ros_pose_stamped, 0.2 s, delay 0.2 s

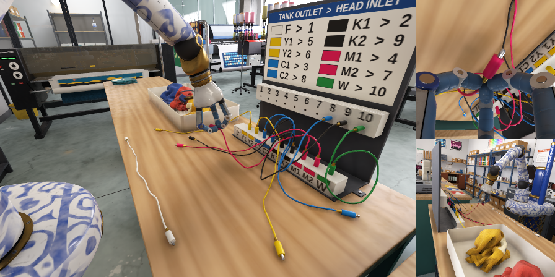R 584 155 942, 29 -11 -95, 96 5 29, 1, tips 0 -13 132, 10 5 131, -1 1 133. Base. Camera 289 -338 1190, 41 80 -44, 88 -47 -3
pose: {position: {x: 0.5841, y: 0.1553, z: 0.9424}, orientation: {x: 0.685, y: 0.711, z: 0.061, w: 0.147}}
gripper: {position: 0.0013}
thumb: {thumb_x: 0.0000, thumb_y: -0.0134, thumb_z: 0.1324}
index: {index_x: 0.0097, index_y: 0.0055, index_z: 0.1313}
middle: {middle_x: -0.0008, middle_y: 0.0012, middle_z: 0.1326}
base: {forward: 0.0000, left: 0.0000, turn_left: 0.000}

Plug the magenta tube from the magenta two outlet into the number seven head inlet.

pose: {position: {x: 0.6430, y: 0.1036, z: 0.9547}, orientation: {x: 0.850, y: 0.481, z: 0.138, w: 0.164}}
gripper: {position: 0.0000}
thumb: {thumb_x: 0.0000, thumb_y: -0.0069, thumb_z: 0.1284}
index: {index_x: 0.0034, index_y: 0.0021, index_z: 0.1272}
middle: {middle_x: 0.0072, middle_y: -0.0047, middle_z: 0.1255}
base: {forward: -0.0001, left: 0.0000, turn_left: 0.000}
